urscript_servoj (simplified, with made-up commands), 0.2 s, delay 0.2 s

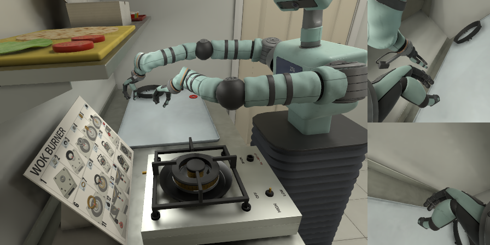R joints 95 38 -88 40 92 -76 86, 734 -274 137, 1 0 -100, 82 -57 0, 26, tips 12 20 104, 20 59 105, 6 58 105. L joints 94 15 -77 71 57 -55 74, 589 -175 136, 25 -18 -95, -78 55 -31, 26, tips 12 -20 104, 20 -58 106, 6 -59 105. Torso joints 244. Base. Camera 559 790 537, -6 -88 -47, -99 9 -4
right: servoj([1.6606, 0.6591, -1.5312, 0.6920, 1.5973, -1.3209, 1.5041])
right: rq_move(174)
right: set_thumb([0.012, 0.020, 0.104])
right: set_index([0.020, 0.059, 0.105])
right: set_middle([0.006, 0.058, 0.105])
left: servoj([1.6347, 0.2574, -1.3383, 1.2306, 0.9895, -0.9534, 1.2887])
left: rq_move(174)
left: set_thumb([0.012, -0.020, 0.104])
left: set_index([0.020, -0.058, 0.106])
left: set_middle([0.006, -0.059, 0.105])
set_torso([0.244])
set_base([0.000, 0.000, 0.0000])

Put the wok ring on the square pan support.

right: servoj([1.6570, 0.6643, -1.5292, 0.6920, 1.5982, -1.3147, 1.4970])
right: rq_move(173)
left: servoj([1.6383, 0.2461, -1.3396, 1.2168, 0.9924, -0.9535, 1.2851])
left: rq_move(173)
left: set_thumb([0.013, -0.020, 0.104])
set_base([0.000, -0.015, 0.0000])
